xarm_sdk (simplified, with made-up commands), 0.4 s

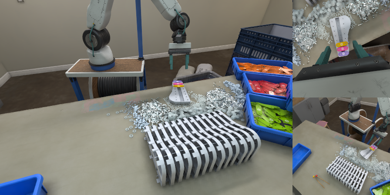R 455 465 137, 47 1 -88, 2 -100 -1, 70. Camera 1178 322 481, -80 -4 -60, -3 100 -3
arm.set_servo_cartesian([455.5, 465.3, 137.3, -179.6, -28.0, 0.8])
arm.set_gripper_position(541)

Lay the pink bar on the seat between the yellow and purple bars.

arm.set_servo_cartesian([457.7, 463.6, 150.7, -179.7, -28.1, 0.8])
